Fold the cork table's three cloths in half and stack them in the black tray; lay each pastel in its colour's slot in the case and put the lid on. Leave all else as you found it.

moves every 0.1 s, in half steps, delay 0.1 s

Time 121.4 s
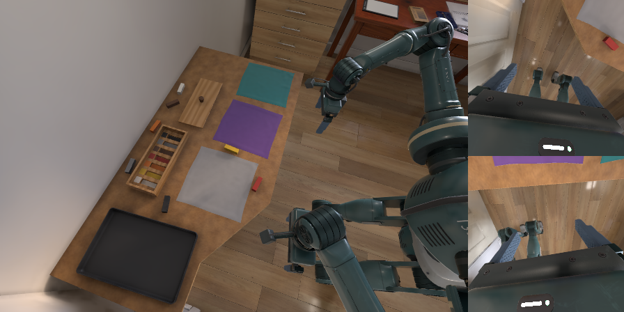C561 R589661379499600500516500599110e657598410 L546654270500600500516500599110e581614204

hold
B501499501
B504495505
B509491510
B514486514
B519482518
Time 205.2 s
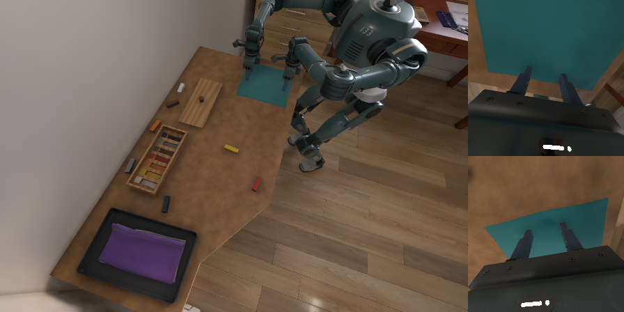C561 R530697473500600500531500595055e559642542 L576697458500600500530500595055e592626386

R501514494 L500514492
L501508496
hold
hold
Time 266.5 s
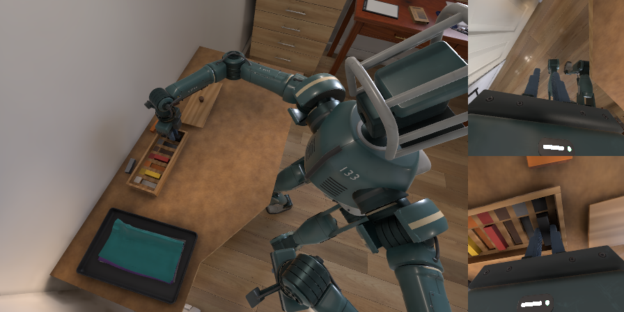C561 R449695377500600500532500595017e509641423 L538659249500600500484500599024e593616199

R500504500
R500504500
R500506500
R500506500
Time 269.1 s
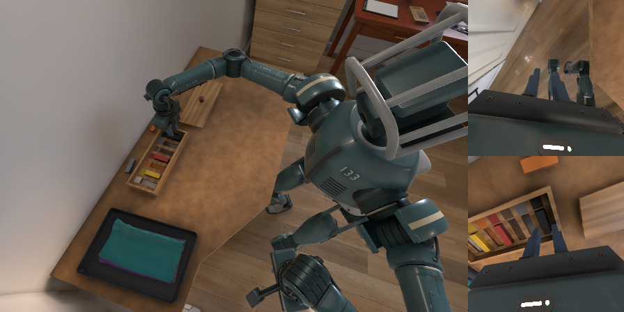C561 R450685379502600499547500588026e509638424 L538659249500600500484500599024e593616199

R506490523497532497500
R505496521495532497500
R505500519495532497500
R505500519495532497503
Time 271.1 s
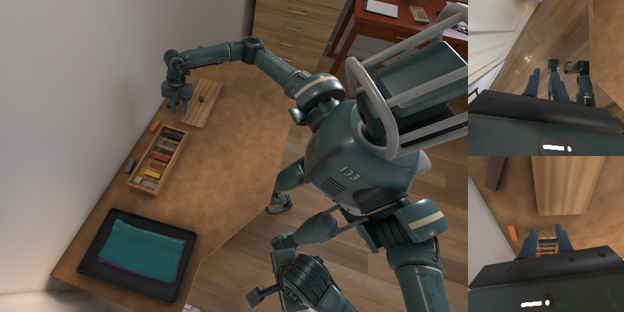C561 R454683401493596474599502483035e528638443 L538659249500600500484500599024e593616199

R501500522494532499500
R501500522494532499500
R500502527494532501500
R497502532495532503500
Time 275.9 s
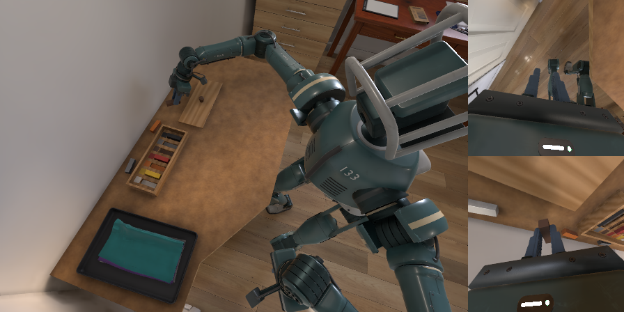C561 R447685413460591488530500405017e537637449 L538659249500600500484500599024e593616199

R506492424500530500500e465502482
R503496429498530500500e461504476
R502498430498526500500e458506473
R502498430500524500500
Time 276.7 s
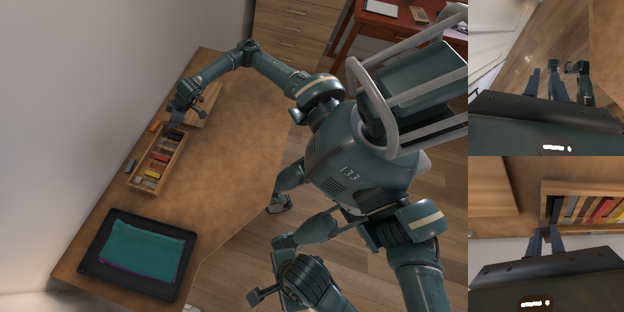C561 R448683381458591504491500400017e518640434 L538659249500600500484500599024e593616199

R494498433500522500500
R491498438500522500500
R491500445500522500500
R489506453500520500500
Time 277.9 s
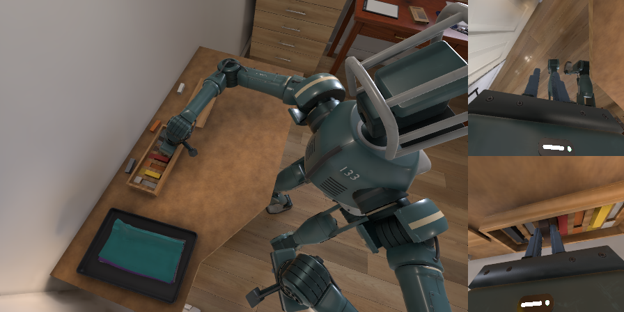C561 R445692360461591514467500406017e505644416 L538659249500600500484500599024e593616199

hold
R500502500
R499504502
R497506503500498500500
R498506500
R500506500
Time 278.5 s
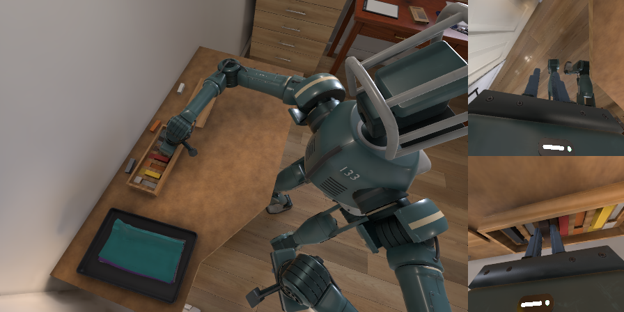C561 R444693360461591514468500405017e506644416 L538659249500600500484500599024e593616199

R500504500
R500504500
R500506500
R500506500
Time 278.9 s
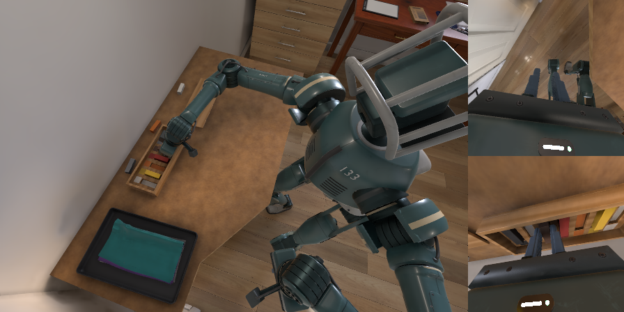C561 R444694360460591514468500405017e506645416 L538659249500600500484500599024e593616199

R500504500
R500504500
R500506500
R500500500
hold
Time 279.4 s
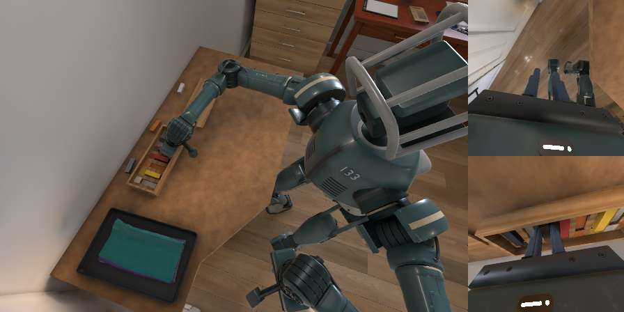C561 R444695360460591514468500405017e506645416 L538659249500600500484500599024e593616199

hold
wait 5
R501500498
hold
R502502500
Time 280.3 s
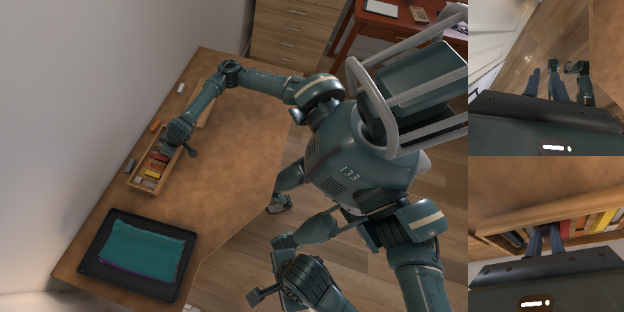C561 R444695360460591514468500405017e506645416 L538659249500600500484500599024e593616199

R500504500
R500504500
R500504500
R500504500
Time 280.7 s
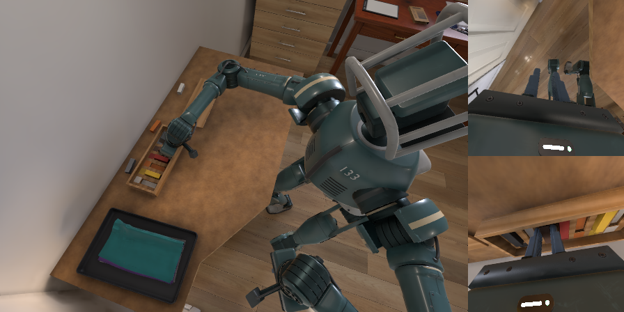C561 R444695360460591514468500405017e506645416 L538659249500600500484500599024e593616199

hold
R500504500
hold
R500500500
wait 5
R500500500500500500506
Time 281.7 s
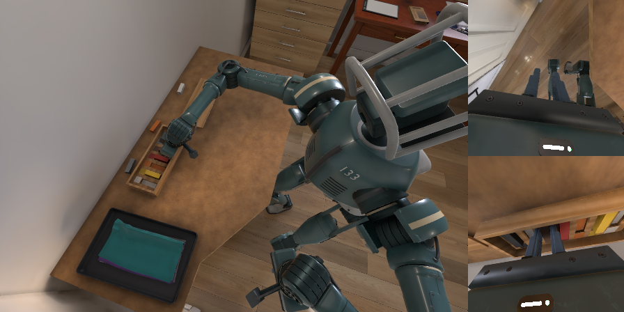C561 R444696360460591514468500405017e506645416 L538659249500600500484500599024e593616199

hold
hold
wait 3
R500484500
R500470500
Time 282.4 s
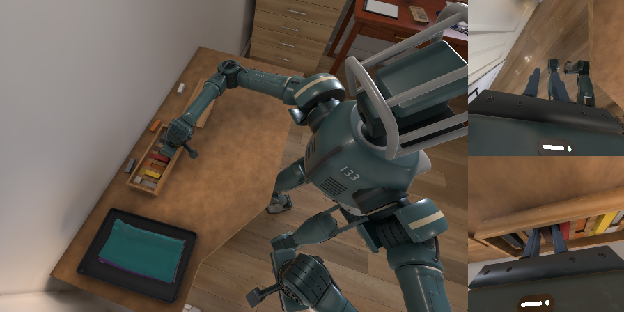C561 R444695360461591514468500405023e506645416 L538659249500600500484500599024e593616199

R500462500
R499460504500500500507
R501466522500500502500
R503474547500498502512
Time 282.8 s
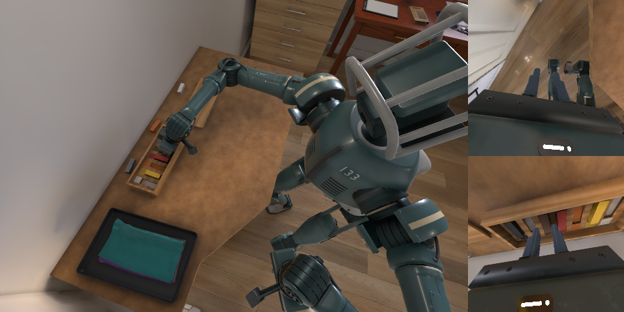C561 R444687361460591513468500405028e506642418 L538659249500600500484500599024e593616199

R504482569500498502500
R505488581500498502506
R505494581500498502500
R504496575500498502505
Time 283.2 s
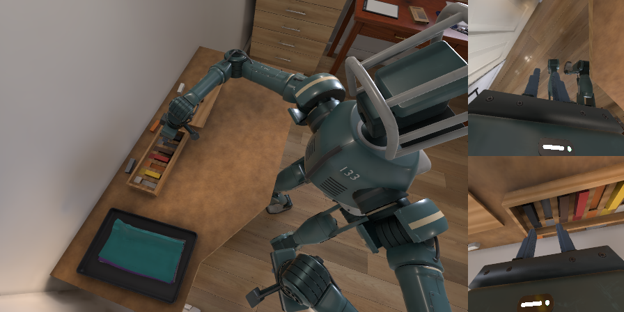C561 R445683376458590513469500405041e514640430 L538659249500600500484500599024e593616199

R505498571500498502500
R505500571500496502505
R505502573500496502500
R505502573500498502505
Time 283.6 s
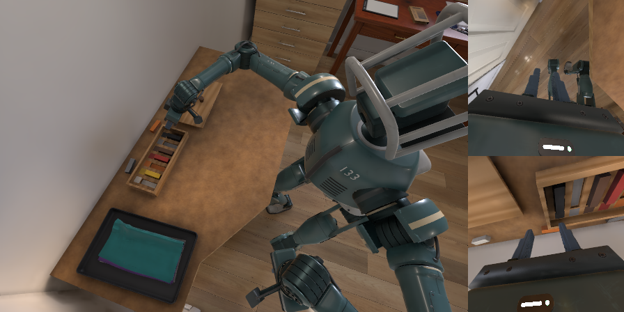C561 R446683392456589513472500404051e524639440 L538659249500600500484500599024e593616199

R507500572500496502500
R507500572500496502505
R505500573500498502500
R505502573500498502505
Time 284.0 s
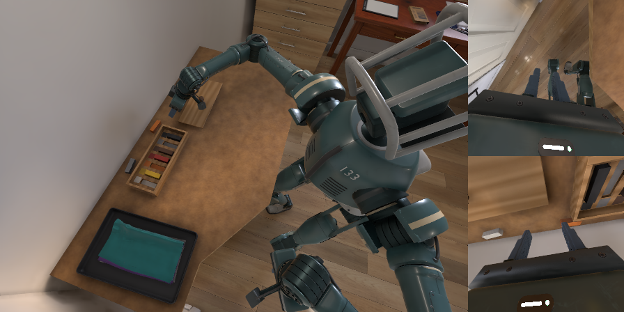C561 R448683408455588512474499403061e534637447 L538659249500600500484500599024e593616199

R505502573500496502500
R505502571500496502505
R502500569500496502500
R502502567502496501505
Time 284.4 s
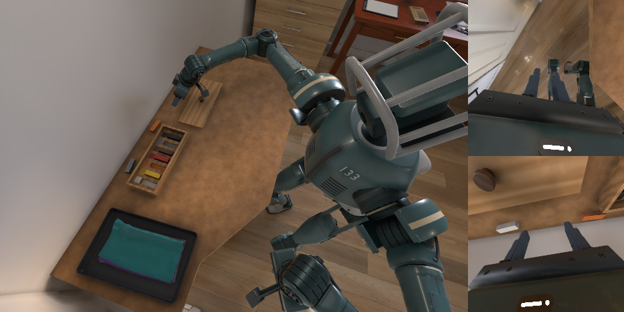C561 R449684424453588511477499403071e543635452 L538659249500600500484500599024e593616199

R501502565
R499504562500498502504
R496504561501498504500
R494510559500498502500
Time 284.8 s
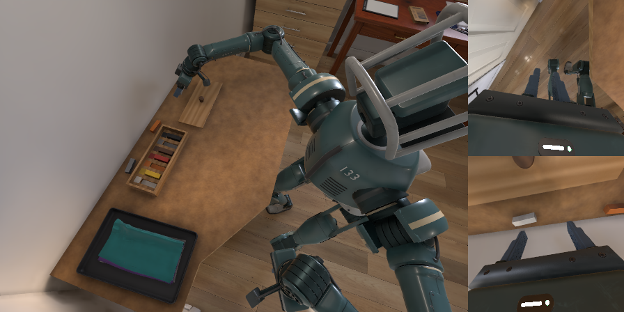C561 R448684439452587510479500402080e548633454 L538659249500600500484500599024e593616199

R492522551
R489532542
R491530531
R493524522
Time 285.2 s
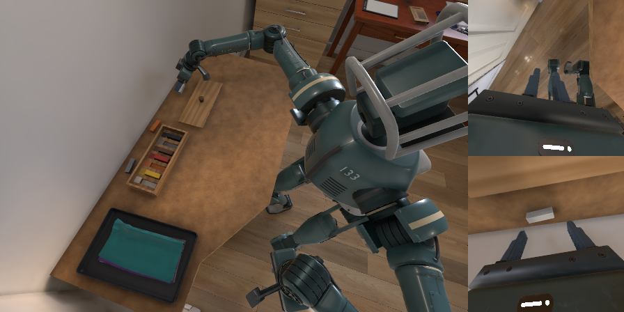C561 R447689449451587510480500402080e547634454 L538659249500600500484500599024e593616199

R497512511
hold
R500500500
hold
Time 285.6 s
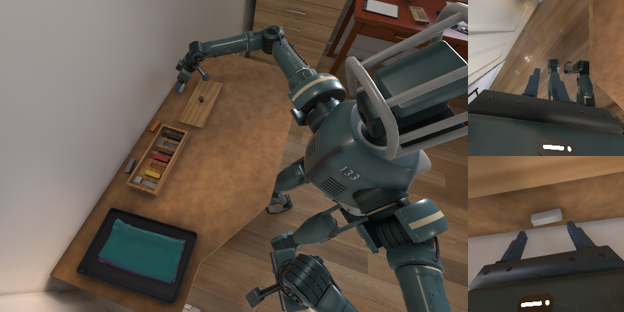C561 R446692451451587510480500402080e547634453 L538659249500600500484500599024e593616199

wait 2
R501504498
R503508495
R503512495
R503516495
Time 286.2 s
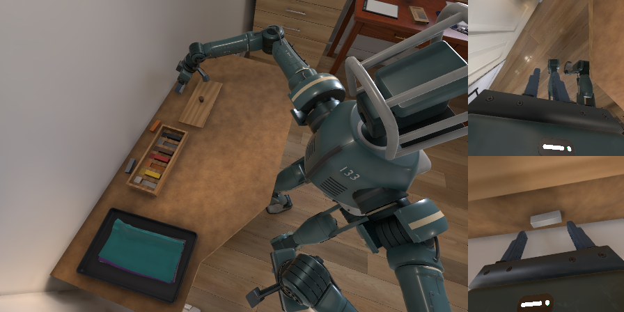C561 R446693451451587510480500402080e547634453 L538659249500600500484500599024e593616199

R501520496
R500520498
R500516500
R500512500
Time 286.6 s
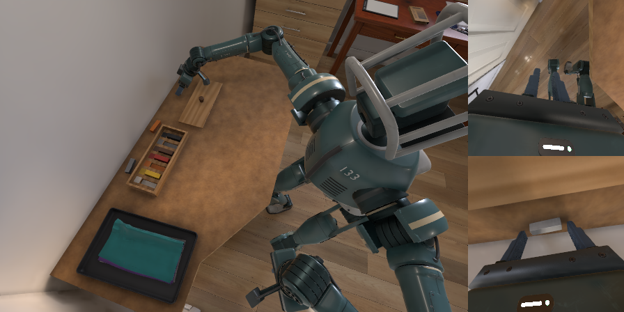C561 R446697450451587510480500402080e546635453 L538659249500600500484500599024e593616199

R500506500
hold
hold
R500500500500500500497
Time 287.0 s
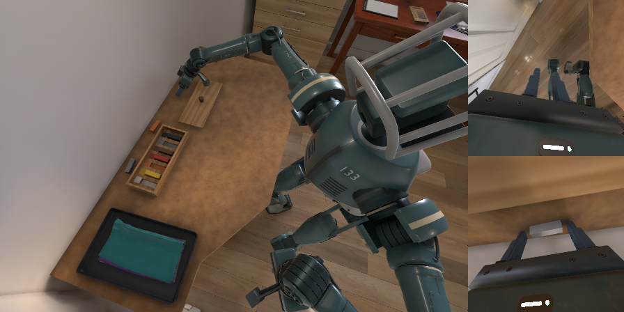C561 R446698450451587510480500402080e546635453 L538659249500600500484500599024e593616199

hold
R500500500500500502497
hold
R500500500500500500497
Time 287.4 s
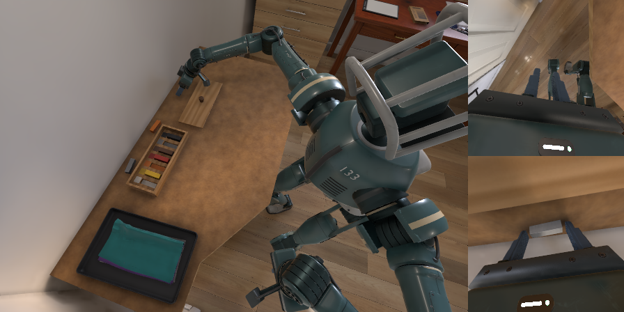C561 R446698450450586510480500402074e546635453 L538659249500600500484500599024e593616199

R500500500
R500500500500498500497
hold
R500500502500500500497
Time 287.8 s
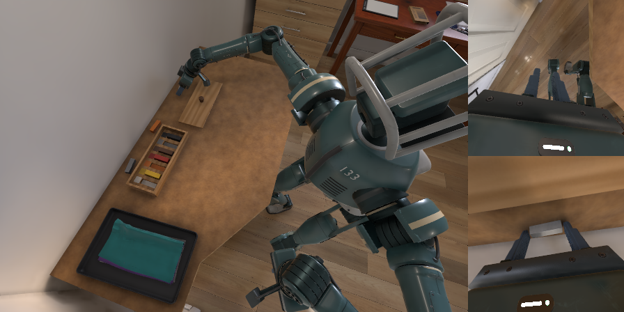C561 R446698450450586510481500402068e546635453 L538659249500600500484500599024e593616199

hold
R500500500500500500497
hold
R500500500500500500497
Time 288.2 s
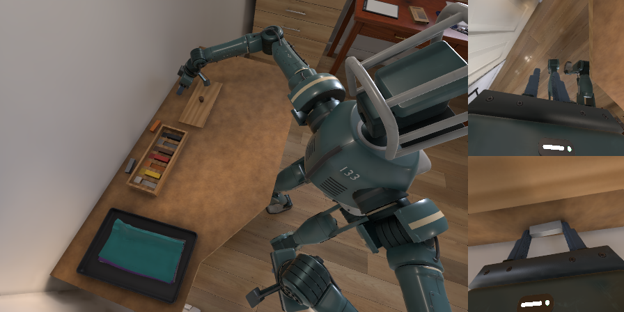C561 R446698450450586510480500402062e547635453 L538659249500600500484500599024e593616199

hold
R500500500500500500497
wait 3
R500486500
R500472500
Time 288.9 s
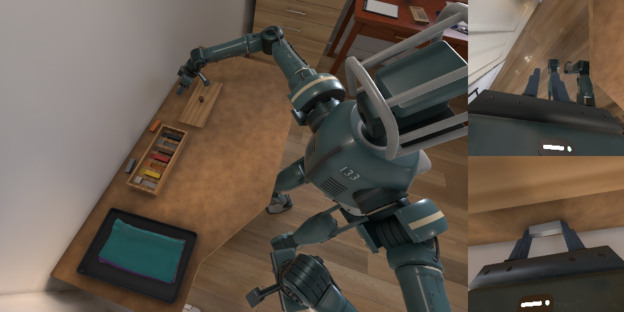C561 R446697450450586510480500402059e547634453 L538659249500600500484500599024e593616199

R501460498
R504456493
R507460480500494500500
R510466463500490500500
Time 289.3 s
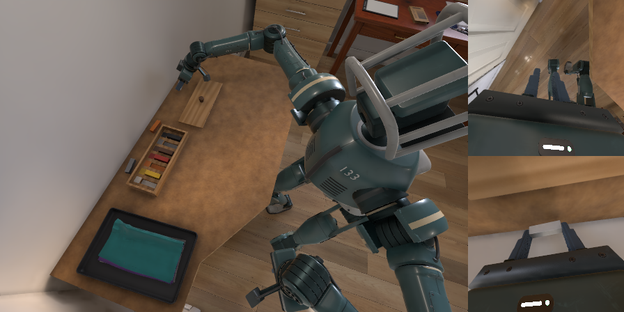C561 R447688448450586509482500402059e549633454 L538659249500600500484500599024e593616199

R515472443500490498500
R518476428500490498500
R516482420500490500500
R515486416500490500500
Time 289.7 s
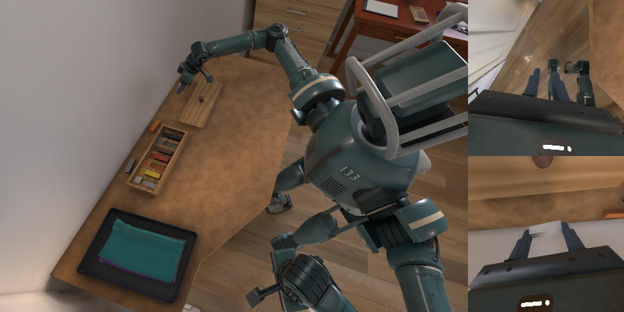C561 R451683433450586505490500401059e549633454 L538659249500600500484500599024e593616199

R516494420500484498500
R513498427500478500500
R514500429498472500500
R513500427498470499500
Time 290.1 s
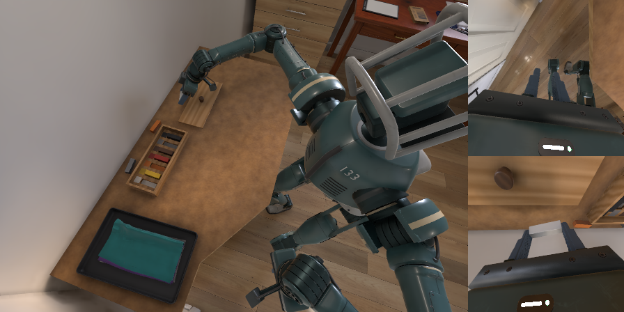C561 R454682417450587497506500400059e548633454 L538659249500600500484500599024e593616199

R511500427500470498500
R511500427500468500500
R513500427500468500500
R513500427500468500500
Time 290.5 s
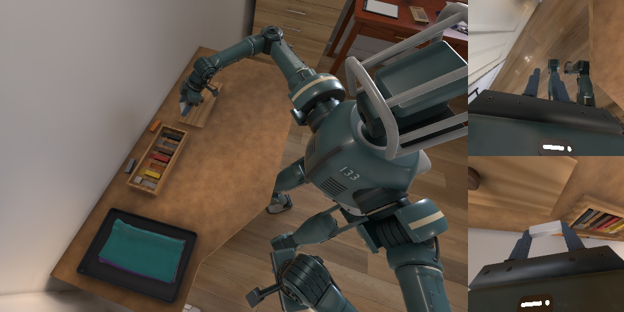C561 R457682400452587486529500404059e544635452 L538659249500600500484500599024e593616199

R513500427498468500500
R511500427498470500500
R511500427500470500500e470504485 Le500502500
R511500427500468500500e467500483
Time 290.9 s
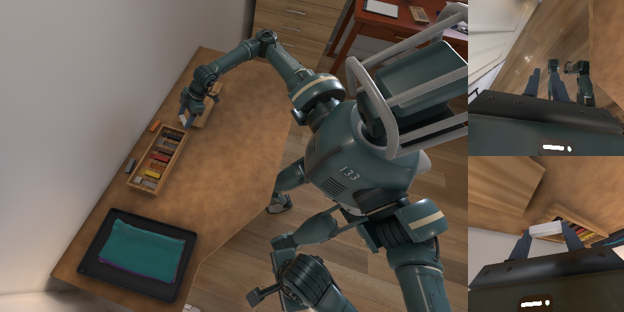C561 R460682384457587475551500414059e538636449 L538659249500600500484500599024e593616199

R511498427498468500500
R513502427500468498500
R511500427500470500500
R512500429500470500500
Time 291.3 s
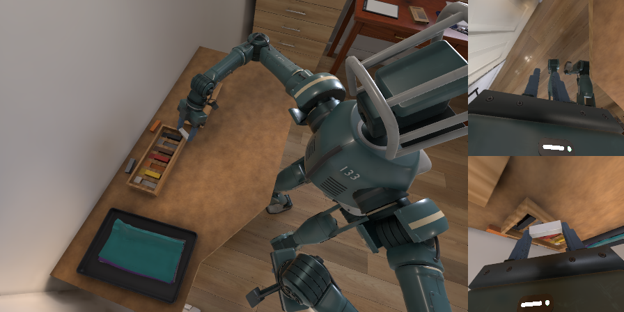C561 R462682368464587465570500429059e530638445 L538659249500600500484500599024e593616199

R513502425498472500500
R512504421498476500500
R510508415500478500500
R510512413500478500500e449508449
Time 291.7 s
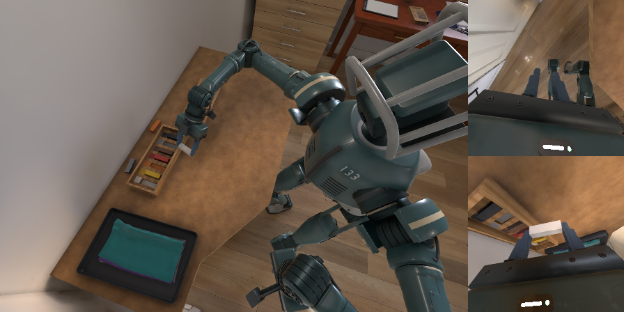C561 R465683350472587459583500444059e520641436 L538659249500600500484500599024e593616199

R511516417500478500500
R510518423500478500500
R509524436498478500500
R507528451498480500500
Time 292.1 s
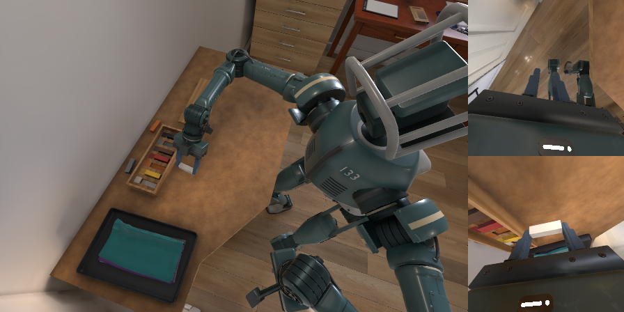C561 R467687333479587455591500459059e511643426 L538659249500600500484500599024e593616199

R504532472500484500500
R502534489500490500500
R501534498500494500500
R502530500500498500500
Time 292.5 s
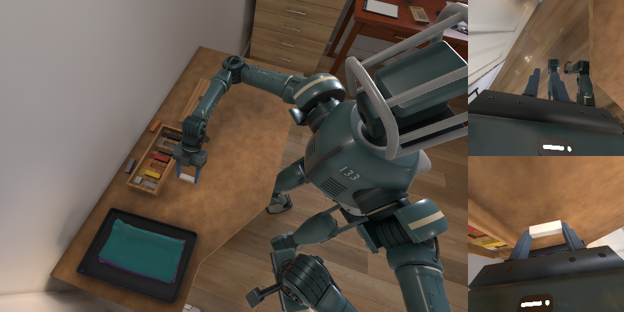C561 R468695330484587453594500467059e510647423 L538659249500600500484500599024e593616199

R500516500
R500506500
hold
hold
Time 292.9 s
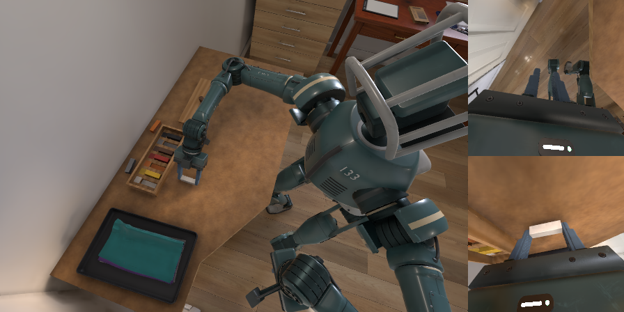C561 R468697329484587453594500467059e510648423 L538659249500600500484500599024e593616199

hold
R500500500
R500502500
R500504500
R500506500
hold
R500504500
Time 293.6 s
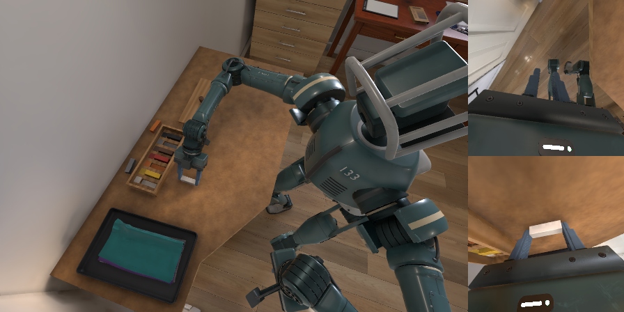C561 R468698329484587453594500467059e510648423 L538659249500600500484500599024e593616199

R500504500
R500500500
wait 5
R500500500500500500513
hold
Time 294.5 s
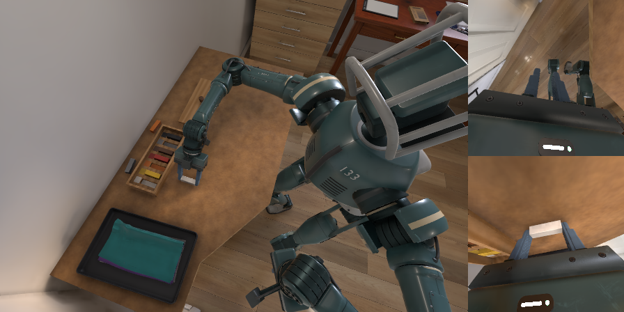C561 R468698329483587453594500467061e510648423 L538659249500600500484500599024e593616199

R500500502
hold
hold
hold
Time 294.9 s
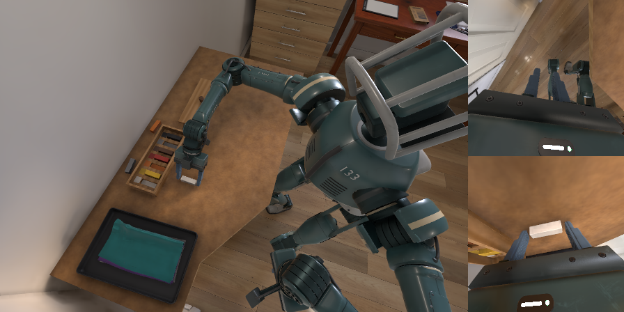C561 R468698330483587453594500467072e510648423 L538659249500600500484500599024e593616199

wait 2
R500484498
R500472498
R500474498504494499500
R500486500508486498497
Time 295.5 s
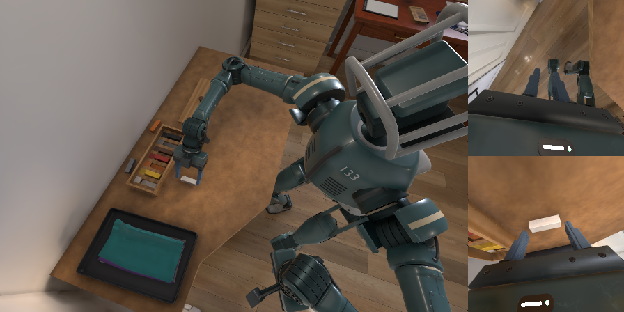C561 R468694329484587454595500468072e509646422 L538659249500600500484500599024e593616199

R501492498512478499500
R501496498514474499497
R502498500516472498500
R500498500516472498500
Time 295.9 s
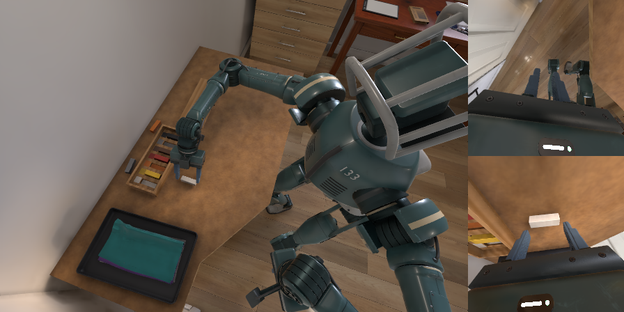C561 R468692329493592461599502487066e506645417 L538659249500600500484500599024e593616199

R500500500514472499500
R500500500514472499497
R500500500516472500500
R500500500516472500497
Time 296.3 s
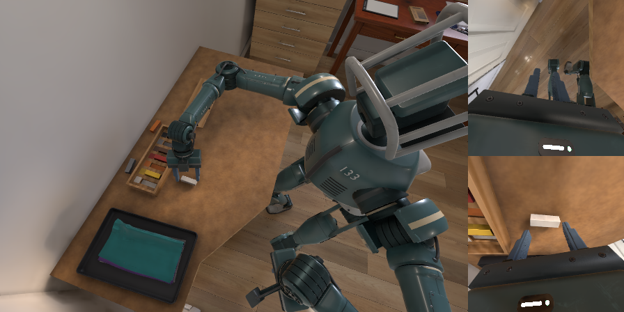C561 R468692329502596471600501509063e503643411 L538659249500600500484500599024e593616199

R500500500515472501500
R500500500513472503497
R500500500514470505500
R500500500514472507497
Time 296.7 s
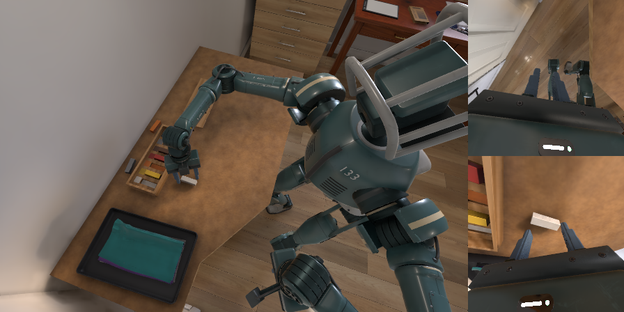C561 R468692329505598483595501531057e501642405 L538659249500600500484500599024e593616199

R500500500514472507500
R500500500514472507497
R500500498512472507500
R500500500512472507497
